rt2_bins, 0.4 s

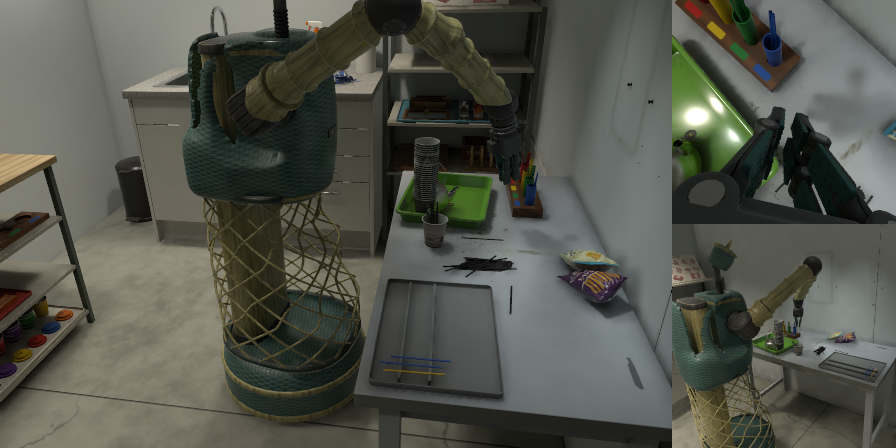R 730 68 169, 16 24 -96, 62 -78 -9, 11. Base. Camera 874 -1502 778, -37 82 -45, 92 39 -4

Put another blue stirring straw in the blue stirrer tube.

0 128 50 124 113 155 119 230 128 128 128
